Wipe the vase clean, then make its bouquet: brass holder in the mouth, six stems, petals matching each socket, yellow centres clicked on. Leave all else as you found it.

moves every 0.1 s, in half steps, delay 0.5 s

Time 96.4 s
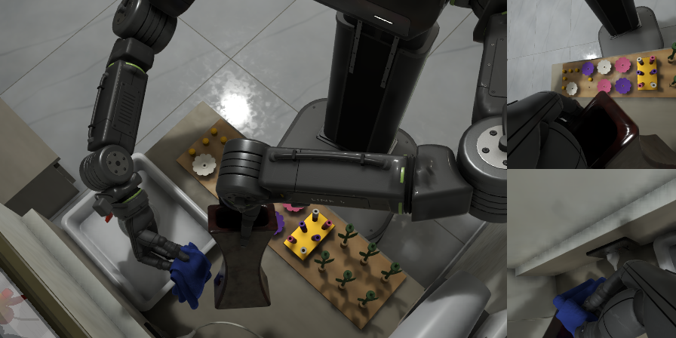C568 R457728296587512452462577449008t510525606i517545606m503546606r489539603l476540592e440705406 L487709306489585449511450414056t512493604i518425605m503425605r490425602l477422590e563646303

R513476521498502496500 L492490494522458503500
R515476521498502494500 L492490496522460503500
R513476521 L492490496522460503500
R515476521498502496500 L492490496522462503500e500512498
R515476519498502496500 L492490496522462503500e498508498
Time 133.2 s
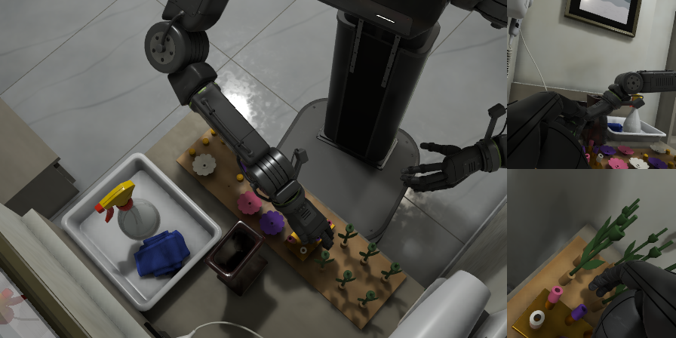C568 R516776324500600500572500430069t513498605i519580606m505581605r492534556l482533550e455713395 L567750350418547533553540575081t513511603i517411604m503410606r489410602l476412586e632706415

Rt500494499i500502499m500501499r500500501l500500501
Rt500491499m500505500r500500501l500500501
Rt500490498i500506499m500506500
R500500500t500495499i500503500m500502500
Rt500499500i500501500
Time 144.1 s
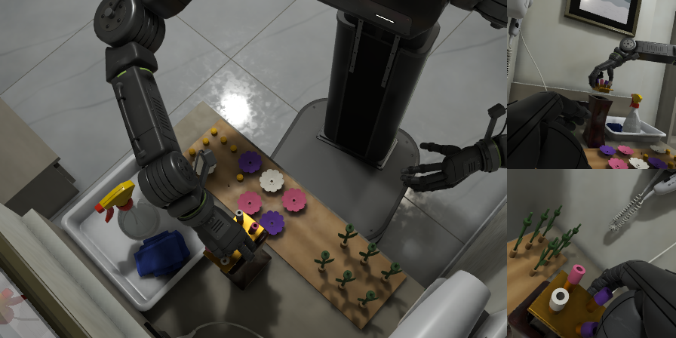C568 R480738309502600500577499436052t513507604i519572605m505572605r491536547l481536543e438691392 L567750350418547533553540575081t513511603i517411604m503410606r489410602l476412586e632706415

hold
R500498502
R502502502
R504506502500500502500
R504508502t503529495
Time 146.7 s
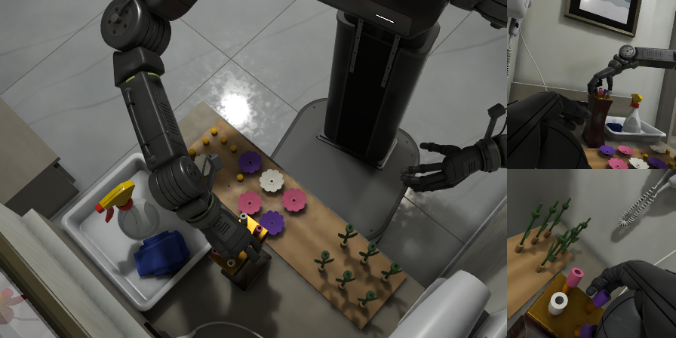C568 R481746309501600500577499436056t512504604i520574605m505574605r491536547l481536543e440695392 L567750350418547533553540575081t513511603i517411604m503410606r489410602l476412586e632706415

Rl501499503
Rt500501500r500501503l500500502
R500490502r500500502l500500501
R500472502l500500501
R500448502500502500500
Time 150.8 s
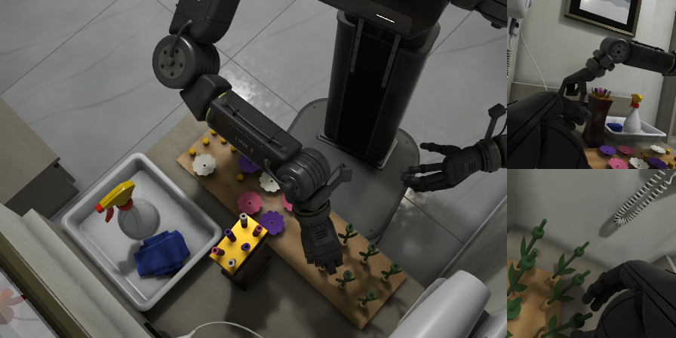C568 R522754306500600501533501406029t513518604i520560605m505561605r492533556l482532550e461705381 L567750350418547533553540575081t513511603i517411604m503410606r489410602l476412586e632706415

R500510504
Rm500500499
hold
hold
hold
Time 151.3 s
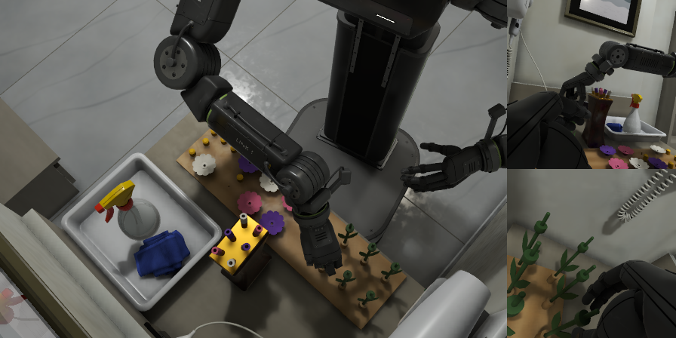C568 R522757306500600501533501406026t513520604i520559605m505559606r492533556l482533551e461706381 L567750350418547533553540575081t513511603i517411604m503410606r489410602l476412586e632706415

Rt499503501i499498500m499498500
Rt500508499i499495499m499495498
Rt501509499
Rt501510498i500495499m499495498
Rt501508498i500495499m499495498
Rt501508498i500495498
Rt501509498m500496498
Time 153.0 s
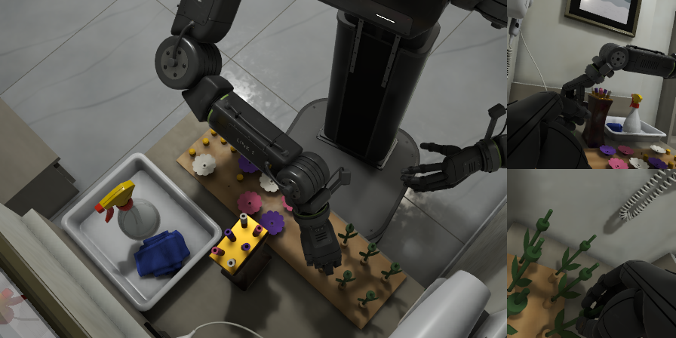C568 R522758306500600500533500406008t514532603i518553604m503552602r492533556l482533551e461707382 L567750350418547533553540575081t513511603i517411604m503410606r489410602l476412586e632706415

R444388497504504492500e446446497
R432386496503506490500e442444503
R422388494505506488500e440444509
R414392495505508486500
R409394493505508486500
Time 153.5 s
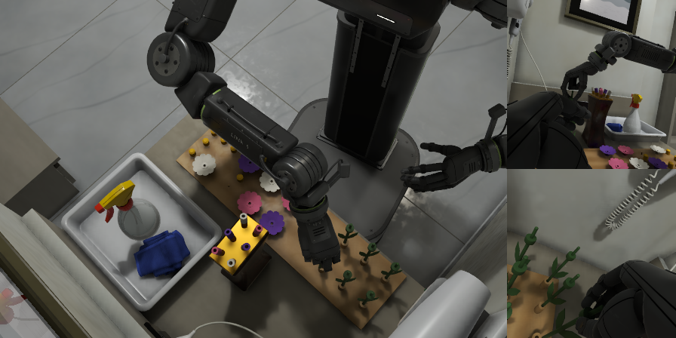C568 R519744306502600501532500405008t514531603i518553604m503552602r492533556l482533551e457702381 L567750350418547533553540575081t513511603i517411604m503410606r489410602l476412586e632706415

R403400493505508486500
R400404493507506486500
R395412492507508486500
R391416492505508486500e455444524
R385426492505508486500e455440526
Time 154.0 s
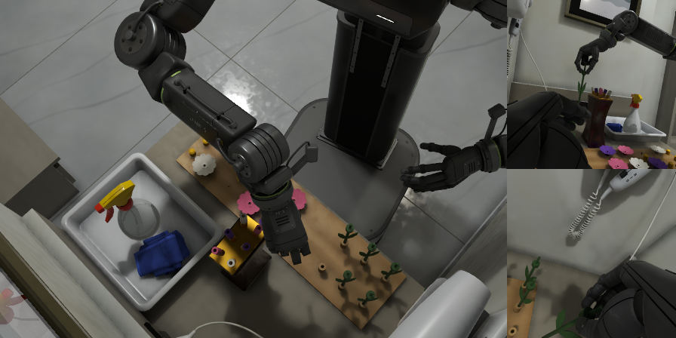C568 R504722304510599503527500404008t514531603i518553604m503552602r492533556l482533551e445691383 L567750350418547533553540575081t513511603i517411604m503410606r489410602l476412586e632706415

R381436492505506488500e461446526
R379452490503506490500
R383470492503506490500
R406496495
R434520498502504494500
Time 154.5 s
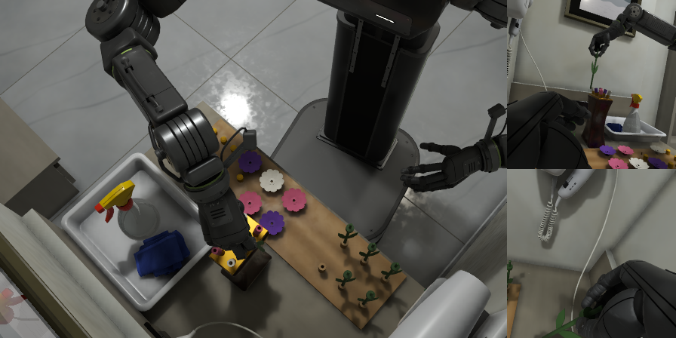C568 R483705303520598507522502402008t514531603i518553604m503552602r492533556l482533551e436681387 L567750350418547533553540575081t513511603i517411604m503410606r489410602l476412586e632706415

R468536502
R490540505
R500530504
hold
hold
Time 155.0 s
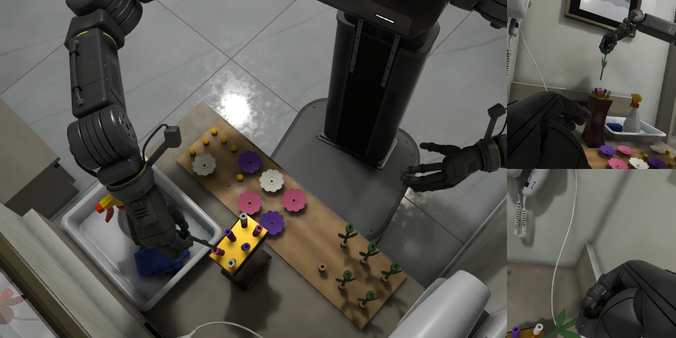C568 R463699301527596508519503402008t514531603i518553604m503552602r492533556l482533551e432676391 L567750350418547533553540575081t513511603i517411604m503410606r489410602l476412586e632706415

hold
hold
R502498504
R506500506
R508502508
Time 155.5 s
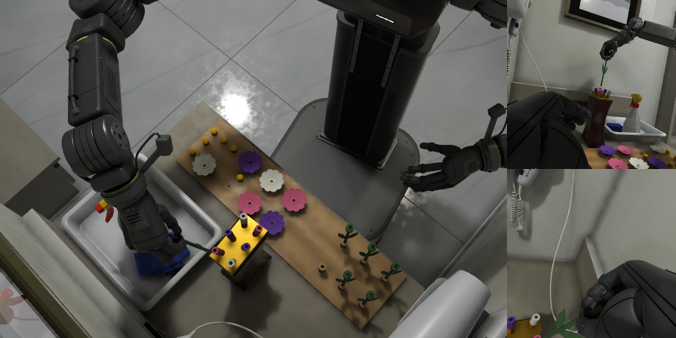C568 R461705301528596508518503402008t514531603i518553604m503552602r492533556l482533551e432679393 L567750350418547533553540575081t513511603i517411604m503410606r489410602l476412586e632706415

R510502507
R508502508
R504502506
R502504504
R502504502
R502504502
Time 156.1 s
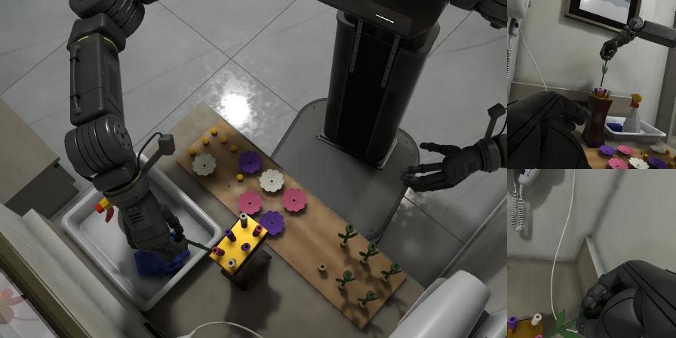C568 R462706302528596508518503402008t514531603i518553604m503552602r492533556l482533551e432679393 L567750350418547533553540575081t513511603i517411604m503410606r489410602l476412586e632706415

R502504502
R502504502
R504506504
R504506504
R502506504
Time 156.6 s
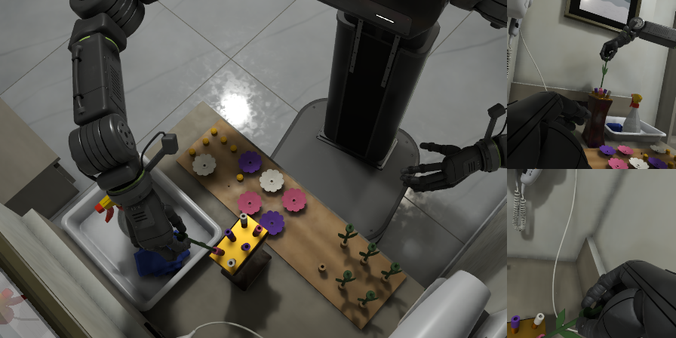C568 R462707302528596508518503402008t514531603i518553604m503552602r492533556l482533551e432680393 L567750350418547533553540575081t513511603i517411604m503410606r489410602l476412586e632706415

R502508502500500498500
R500510502502500498500
R500514502502500496500
R500514502502500496500
R500516502502500496500
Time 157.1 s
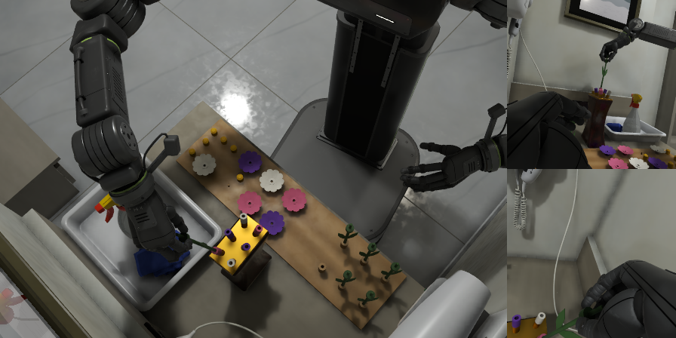C568 R463708303528596508518503402008t514531603i518553604m503552602r492533556l482533551e432681394 L567750350418547533553540575081t513511603i517411604m503410606r489410602l476412586e632706415

R500514502
R502514502
R504512502
R504512504
R504510504
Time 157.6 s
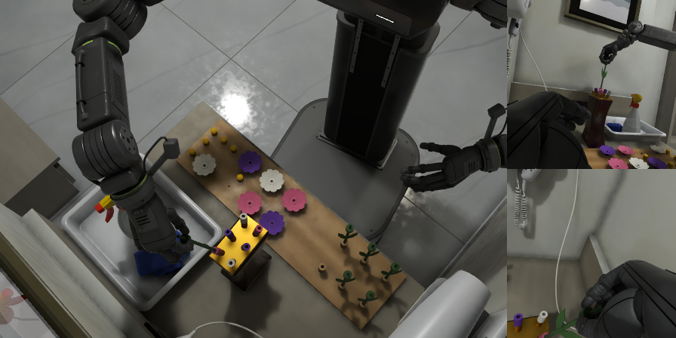C568 R463711303530595509518503402008t514531603i518553604m503552602r492533556l482533551e433682394 L567750350418547533553540575081t513511603i517411604m503410606r489410602l476412586e632706415

hold
hold
hold
hold
Rt500505498i500497499m500498499
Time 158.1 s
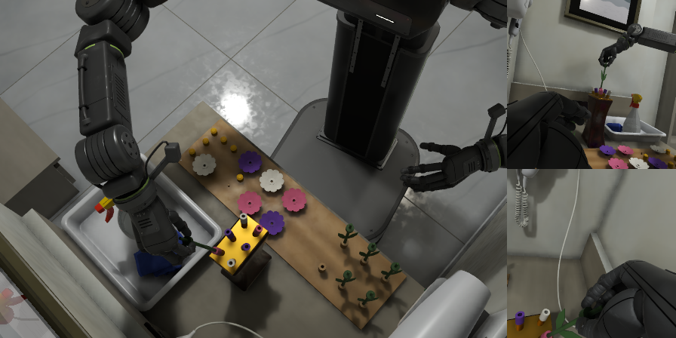C568 R463714303531595509518504402008t514531603i518553604m503552602r492533556l482533551e433684394 L567750350418547533553540575081t513511603i517411604m503410606r489410602l476412586e632706415

Rt500501500i500499500m500499500
Rt500499500i500501500m500501500
Rt500499500i500502500m500502500
Rt500498500i500503500m500503500
Rt500497500i500503500m500503500
Rt500488501i500508501m500508502
Rt499488501i501507501m501508502
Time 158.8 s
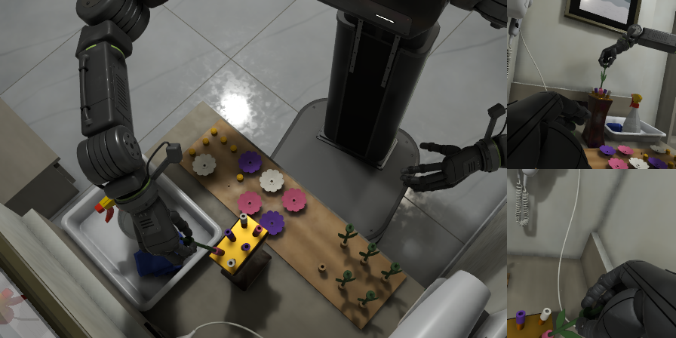C568 R463714303531595509518504402009t514531603i519553604m503552602r492533556l482533551e433684394 L567750350418547533553540575081t513511603i517411604m503410606r489410602l476412586e632706415

Rm502506502
Rt499495500
hold
Rt500498500
hold
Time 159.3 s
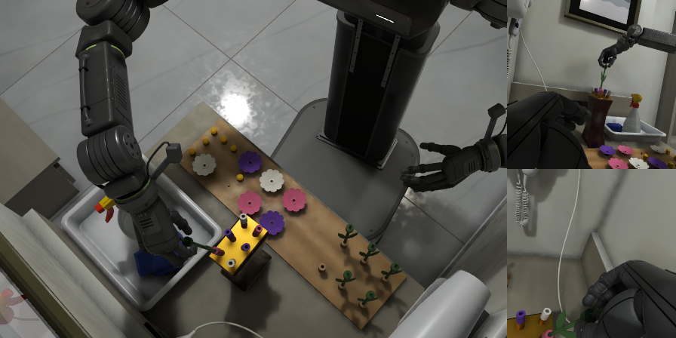C568 R463714303531595509518504402024t513523604i519560605m503559603r492533556l482533551e433684394 L567750350418547533553540575081t513511603i517411604m503410606r489410602l476412586e632706415

hold
R498488500
R492468498
R488448499
R490438499
R506440504498498502500e494468492
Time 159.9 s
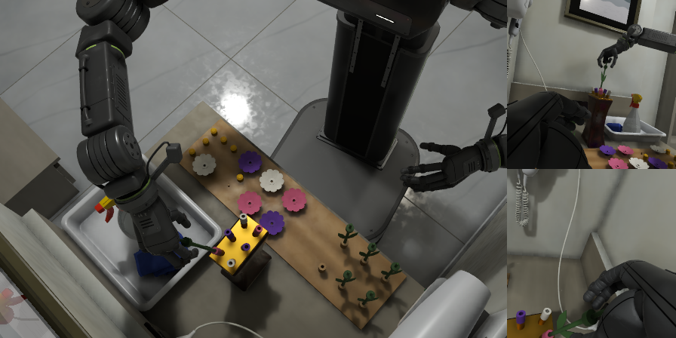C568 R463714303531595509518504402035t513515605i520563605m505563605r492533556l482533551e433684394 L567750350418547533553540575081t513511603i517411604m503410606r489410602l476412586e632706415

R539448510498496504500
R575464520496494506500
R608486528496492508500
R628508535495490510500
R636528537493488512500
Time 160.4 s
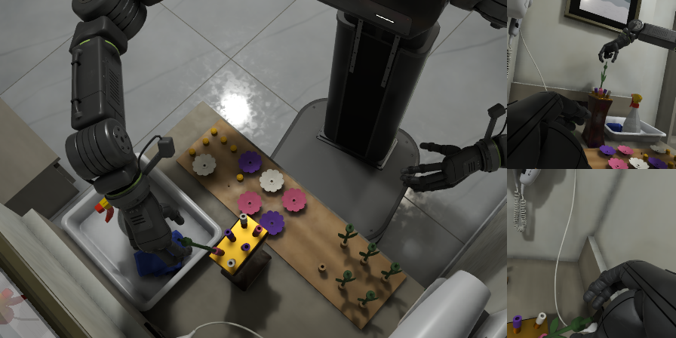C568 R462706302531595509519504402035t513515605i520563605m505563605r492533556l482533551e432680393 L567750350418547533553540575081t513511603i517411604m503410606r489410602l476412586e632706415

R636542537493488514500
R634554537493486514500
R630564535493486514500
R626570535493486514500
R622578534493486514500e548538465
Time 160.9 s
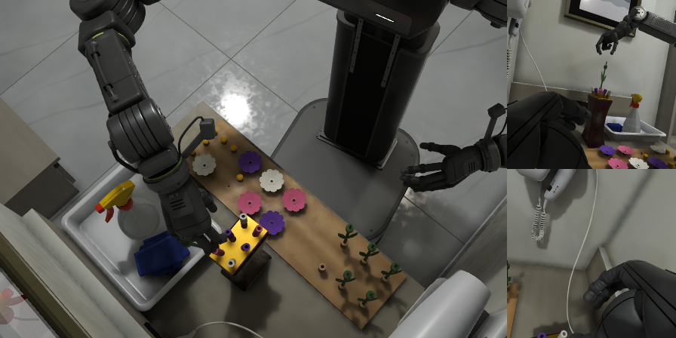C568 R479703306525597508523502403035t513515605i520563605m505563605r492533556l482533551e433679392 L567750350418547533553540575081t513511603i517411604m503410606r489410602l476412586e631706415

R618582534493486514500
R614588532493486514500
R608594532493488514500
R600598529493488512500
R589598525493490510500
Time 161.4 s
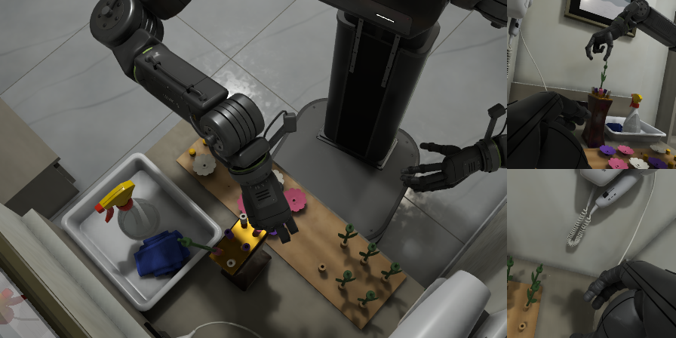C568 R507717313512599505532501405035t513515605i520563605m505563605r492533556l482533551e441687385 L567750350418547533553540575081t513511603i517411604m503410606r489410602l476412586e632706415

R571590520494492508500
R545576516
R523556511
hold
R502514504
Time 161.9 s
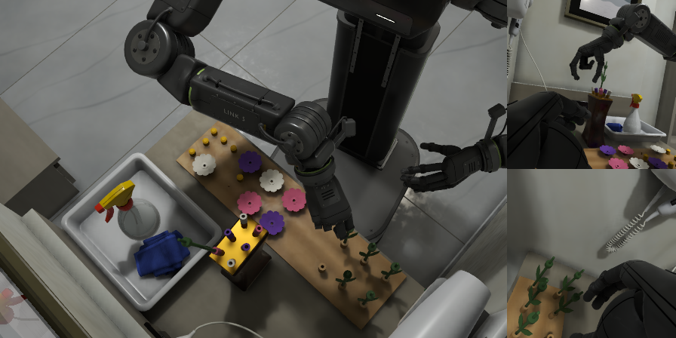C568 R528736318502600501540500409035t513515605i520563605m505563605r492533556l482533551e454697379 L567750350418547533553540575081t513511603i517411604m503410606r489410602l476412586e632706415

hold
hold
hold
R498512502t500503500i500498500m501499500
R498528502t500502500i501500500m501500500l500500499
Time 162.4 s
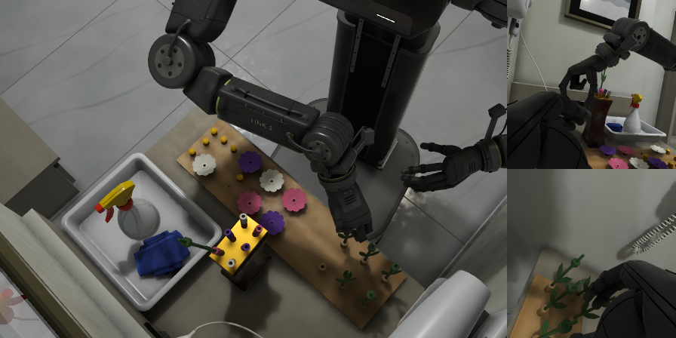C568 R534747319500600500542500409035t513515605i520563605m505563605r492533556l482533551e459703380 L567750350418547533553540575081t513511603i517411604m503410606r489410602l476412586e632706415

R498542502t500507499i500498500m500498500r500501498
R500548502t500503500i500497500m500496500r500500499e508514506
R500546502t500504499i500498500m500499500
R500540502t500499500m500499500r500500501
Rt500502500
R498512502t500506499i500497499m500497499r500500499l501500499
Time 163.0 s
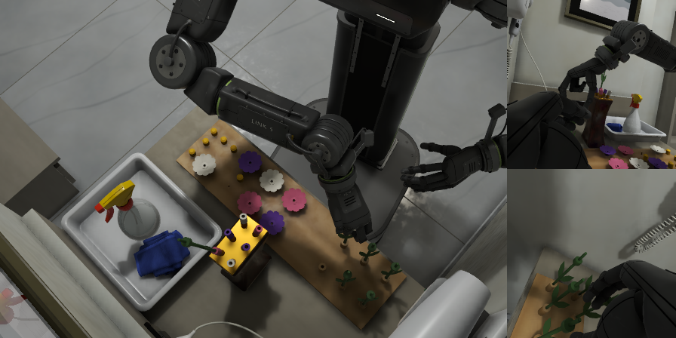C568 R534749319500600500542500409033t513517605i520562605m505563605r492533556l482533550e460704380 L567750350418547533553540575081t513511603i517411604m503410606r489410602l476412586e632706415

Rt500500501i499500500m500500501r500500501l501500500
Rt500503499i500498500m500498500r500500499
Rt500496501i500500501m500500501r500500501l500500501
hold
Rt500503501i499498501m499498501
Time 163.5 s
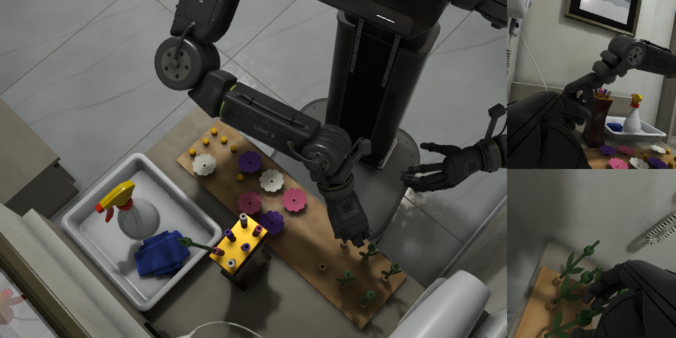C568 R534757319500600500542500409027t513520604i520560605m505560605r492534555l482533550e461706382 L567750350418547533553540575081t513511603i517411604m503410606r489410602l476412586e632706415

Rt501510498i499495499m499495498
Rm499495498
Rt501510497i500495499m499495498
Rt501508498i500495499m499495498
Rt501508498
Rt500509497i499496499m499495498
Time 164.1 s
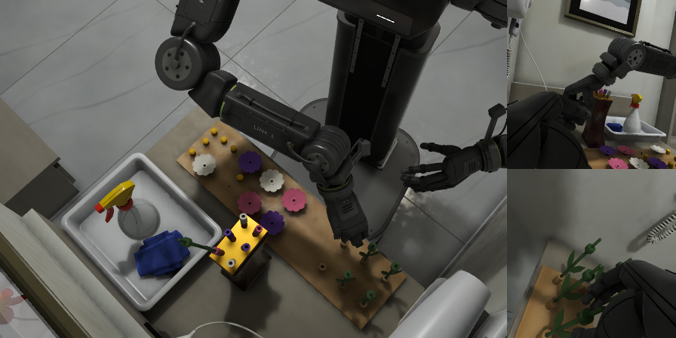C568 R534758319500600500542500409024t513521605i520558606m505559606r492534556l482533550e461707382 L567750350418547533553540575081t513511603i517411604m503410606r489410602l476412586e632706415

Rt499510497
hold
Rm501496498
Rt500508497
hold
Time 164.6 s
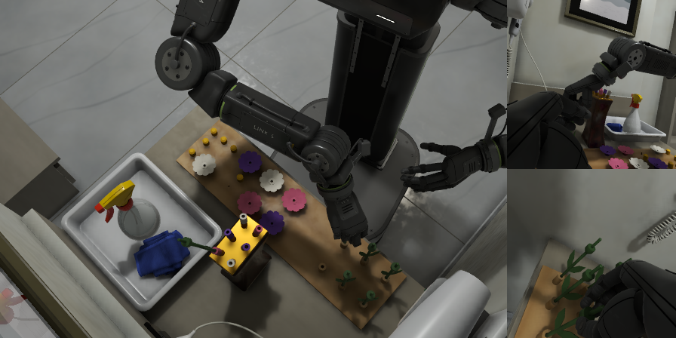C568 R534758319500600500542500409008t514532603i519553605m503553603r492534556l482533550e461707382 L567750350418547533553540575081t513511603i517411604m503410606r489410602l476412586e632706415

hold
R500478502
R498454502
R492432496502500500500
R481418489
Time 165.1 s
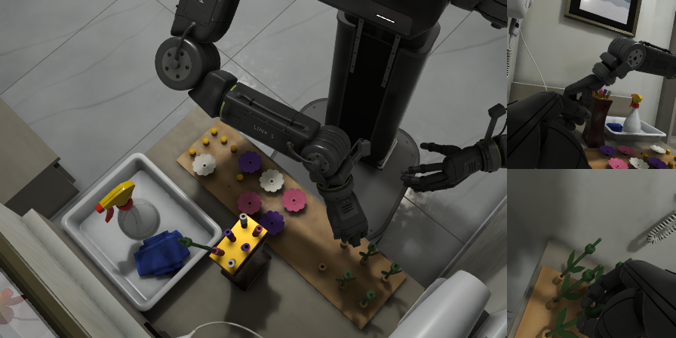C568 R534758319500600500542500409007t514533603i519553605m503553603r492534556l482533550e461707382 L567750350418547533553540575081t513511603i517411604m503410606r489410602l476412586e632706415

R465408480506500500500
R450396469508500500500
R436392461512500499500e463424474
R430390458514502499500e463416474
R423392454514502499500e460400472
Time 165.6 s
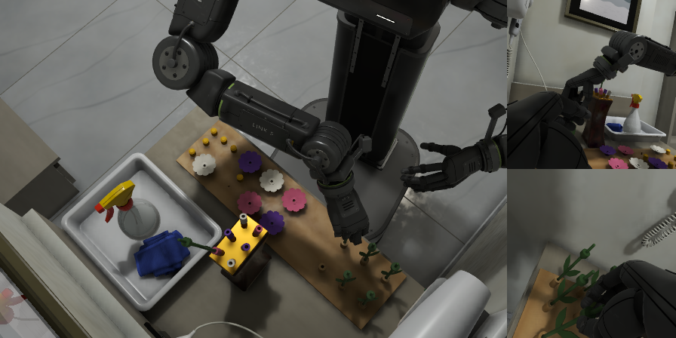C568 R534751319500600500542500409007t514533603i519553605m503553603r492534556l482533550e459703380 L567750350418547533553540575081t513511603i517411604m503410606r489410602l476412586e632706415

R421394452514502499500e467398474
R417398448516502499500e473406479
R415402446516502499500e479404483
R409408445516502499500e485404485
R405412443514502499500e491402484
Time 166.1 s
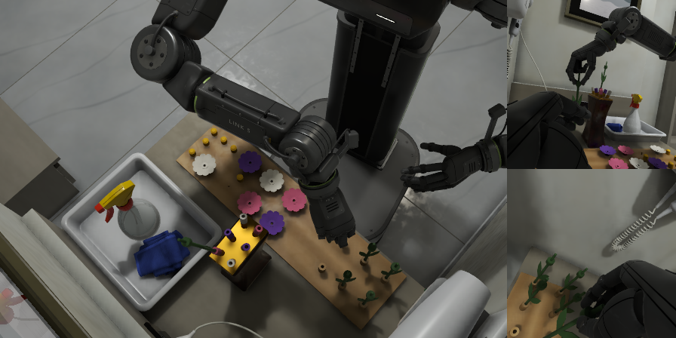C568 R524733313501600506542505409007t514533603i519553605m503553603r492534556l482533550e453693376 L567750350418547533553540575081t513511603i517411604m503410606r489410602l476412586e632706415

R401420441514502499500e501412484
R397430439514502499500e511414481
R395444440512502499500e521430481 Le500500500
R397462443510502501500e531446476 Le500500500
R411488455508502502500e531466480
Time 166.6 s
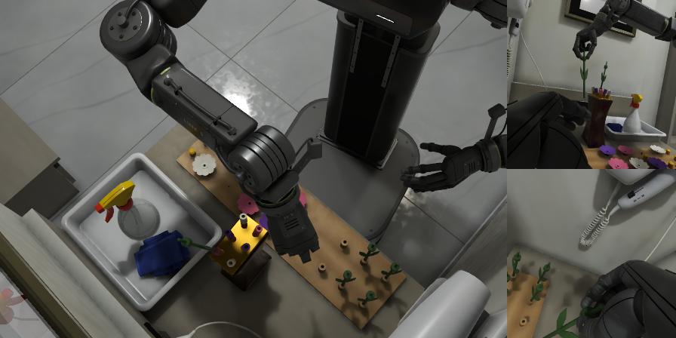C568 R507713303501598517541515410007t514533603i519553605m503553603r492534556l482533550e448673372 L567750350418547533553540575081t513511603i517411604m503410606r489410602l476412586e632706415

R430510472
R455528490
R478536503500500500500
R492530508500500500500
hold
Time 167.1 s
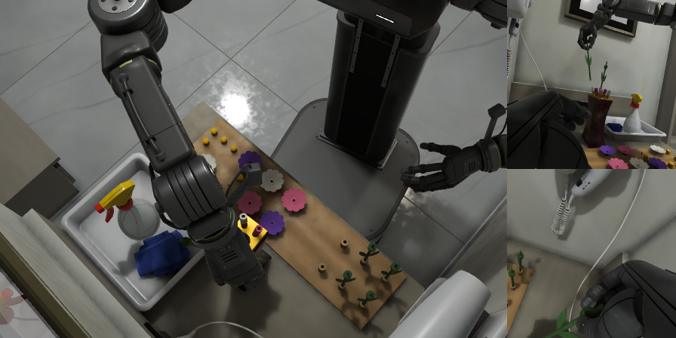C568 R485700290502596528540524412007t514533603i519553605m503553603r492534556l482533550e451656368 L567750350418547533553540575081t513511603i517411604m503410606r489410602l476412586e632706415

R500506504
hold
hold
hold
R500500504
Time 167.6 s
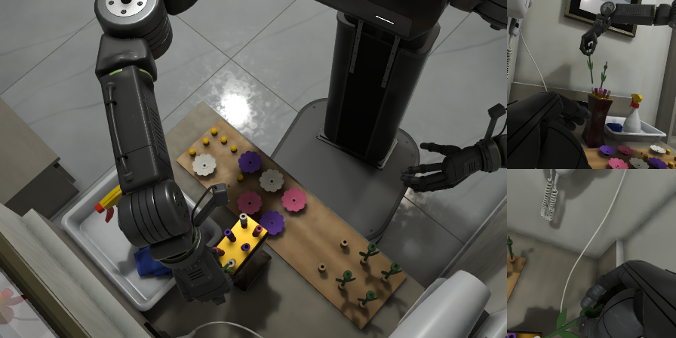C568 R478705288502596529539526412007t514533603i519553605m503553603r492534556l482533550e452658368 L567750350418547533553540575081t513511603i517411604m503410606r489410602l476412586e632706415

R504502508
R507504510
R506504508
R504504506
R502504506
R500504504
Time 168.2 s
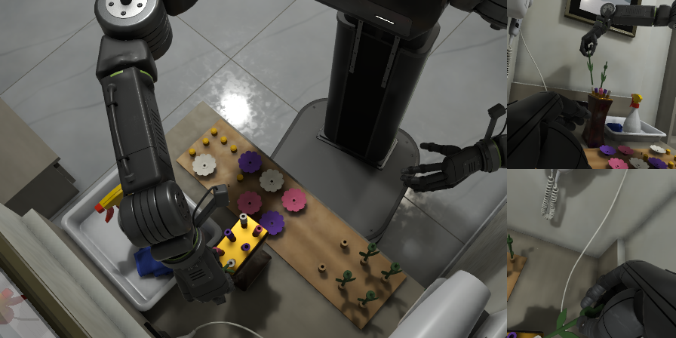C568 R478706288502596529539526412007t514533603i519553605m503553603r492534556l482533550e451658368 L567750350418547533553540575081t513511603i517411604m503410606r489410602l476412586e632706415

R498504504
R498504504
R500504506
R500504506
R500504506
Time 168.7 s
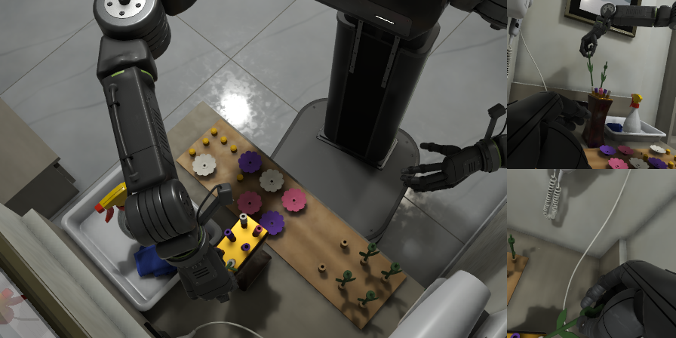C568 R479707289502596529539526412007t514533603i519553605m503553603r492534556l482533550e451659368 L567750350418547533553540575081t513511603i517411604m503410606r489410602l476412586e632706415

R500506504
R498508506500500498500
R496510506
R494510508500500496500
R494512508498502496500
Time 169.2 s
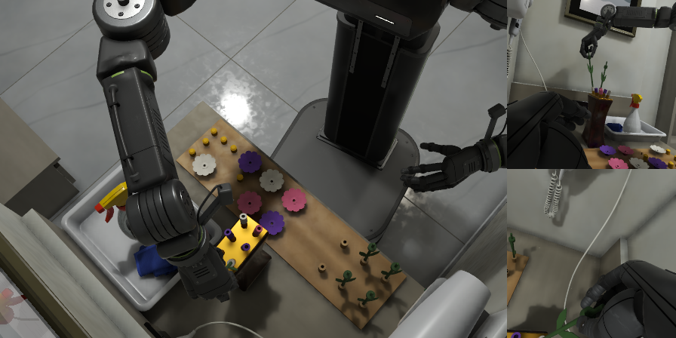C568 R479708289502596529539526412007t514533603i519553605m503553603r492534556l482533550e450659368 L567750350418547533553540575081t513511603i517411604m503410606r489410602l476412586e632706415

R495512510498502496500
R494512508498502496500
R496512508
R498512508500500498500
R500512508
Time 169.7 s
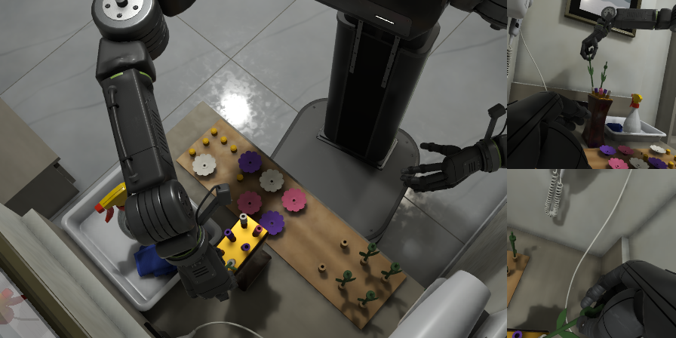C568 R478710290504596529540525412007t514533603i519553605m503553603r492534556l482533550e449661369 L567750350418547533553540575081t513511603i517411604m503410606r489410602l476412586e632706415

R500512506
hold
hold
hold
hold
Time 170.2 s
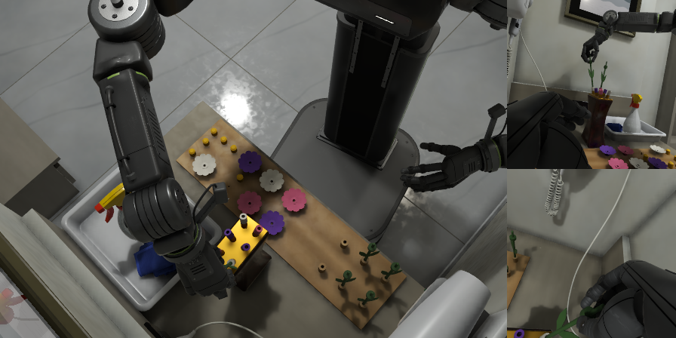C568 R478713291506596528539524411007t514533603i519553605m503553603r492534556l482533550e447663371 L567750350418547533553540575081t513511603i517411604m503410606r489410602l476412586e632706415

Rt500506497i500497499m500496498
Rt500502499i500499499m500499499
Rt500499500i500501500m500501500
hold
Rt500498500i500502500m500502500
Rt500498500i500503500m500502500
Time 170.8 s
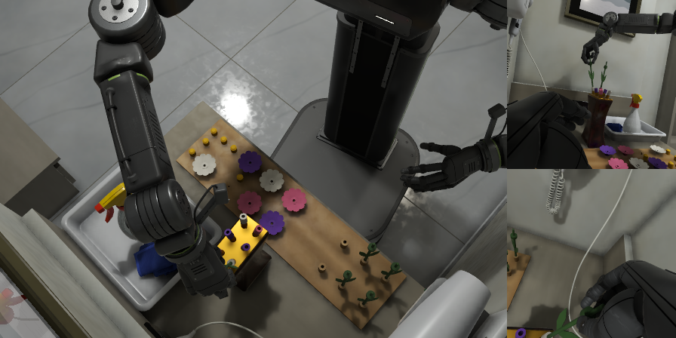C568 R478714291506596529539524411007t514533603i519553605m503553603r492534556l482533550e447663371 L567750350418547533553540575081t513511603i517411604m503410606r489410602l476412586e632706415

Rt500493500i500506500m500506500
Rt500487501i500508500m501509501
Rt499487501i501505500m502507501
Rt499491501i501503500m502503501
Rm502500501
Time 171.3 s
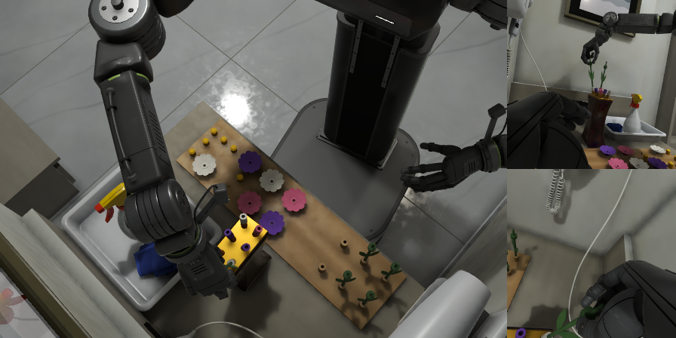C568 R478714291506596529539524411012t513531603i519555605m502555603r492534556l482533550e447663371 L567750350418547533553540575081t513511603i517411604m503410606r489410602l476412586e632706415

hold
Rt500499500
hold
hold
R500480498
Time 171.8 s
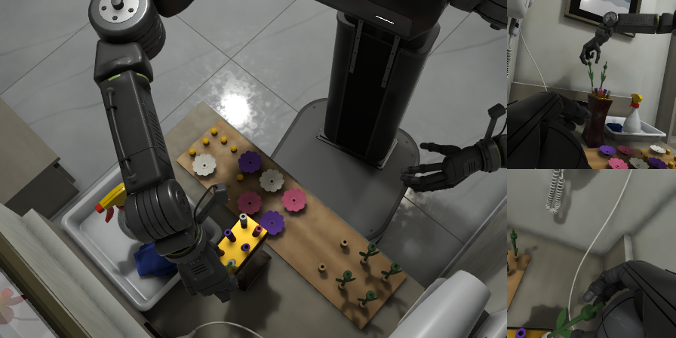C568 R478714291506596529539524411034t513517604i520563605m504564604r492534556l482533550e447663371 L567750350418547533553540575081t513511603i517411604m503410606r489410602l476412586e632706415

R500460492
R503442488e515464485
R509434485498498500500e517462487
R532440490496498500500
R556454499494498500500
R587480509490496501500
R607508518488494501500
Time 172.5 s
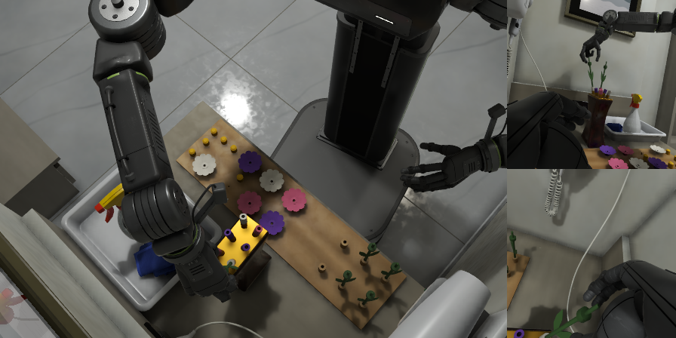C568 R478710290506596529539524411035t513516604i520563605m505563605r492534556l482533550e448661370 L567750350418547533553540575081t513511603i517411604m503410606r489410602l476412586e632706415

R617534524484492501500
R620554526484492501500
R614570526482492501500e516524491
R608580526482492501500e523528485
R602590527482490501500
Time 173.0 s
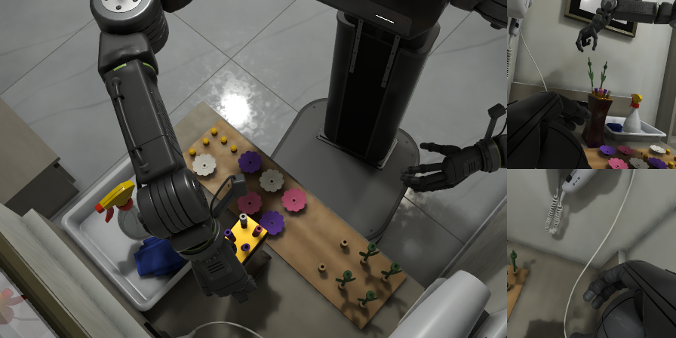C568 R487702289505597525541521411035t513516604i520563605m505563605r492534556l482533550e450656368 L567750350418547533553540575081t513511603i517411604m503410606r489410602l476412586e632706415

R596596527482490501500
R591602525482490501500
R583604524482492501500
R573606522484494501500
R563602521488494501500e544562492
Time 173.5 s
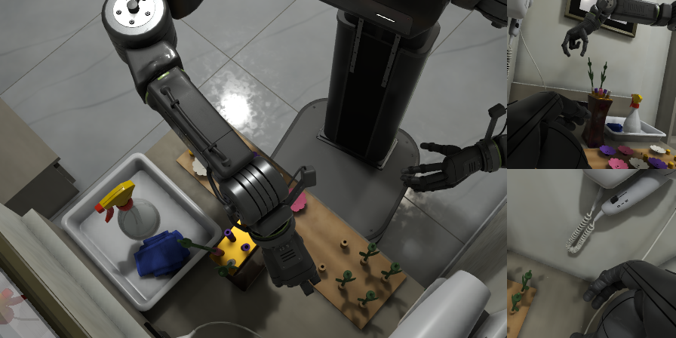C568 R512716292502599513546511412035t513516604i520563605m505563605r492534556l482533550e454662366 L567750350418547533553540575081t513511603i517411604m503410606r489410602l476412586e632706415

R543588516492496500500e536552496
R524570509
R510544505
hold
hold
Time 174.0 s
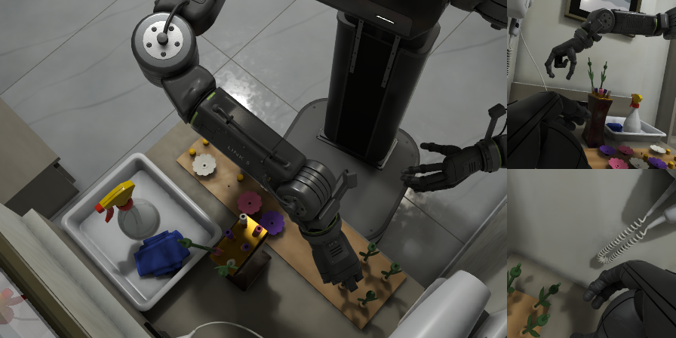C568 R528737296500600502550502414035t513516604i520563605m505563605r492534556l482533550e462674363 L567750350418547533553540575081t513511603i517411604m503410606r489410602l476412586e632706415

hold
hold
R500512502t500502500i500499500m500498500e502520506
R500528502t500504500i500496500m500496500e507538512
R500542502t500501500i500499500m500499500e509558520
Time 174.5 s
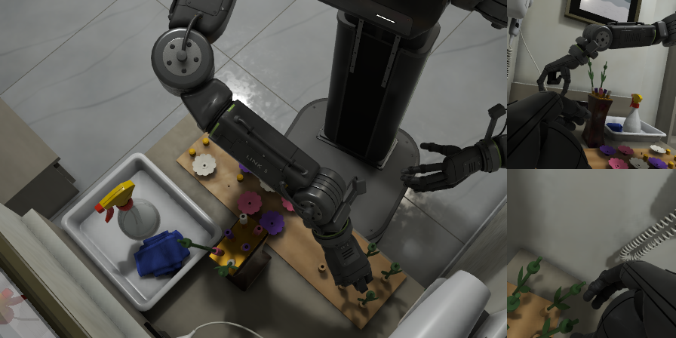C568 R532747297500600500551500414035t513516604i520563605m505563605r492534556l482533550e465679363 L567750350418547533553540575081t513511603i517411604m503410606r489410602l476412586e632706415

R498548502t500504500i500499500m500498500r500500499l500500499e513560519
R498546502498500500500t500501500i500499500l501500500e513554519
R498540504t500502500i500499500l501500500e513542515
R500526504t500506499i500497500m500497499r500500499l500500499e509528510
Rt500499500i500501500m501500500r500500501l499500500
Rt500503500i500499500m500498500r500500499
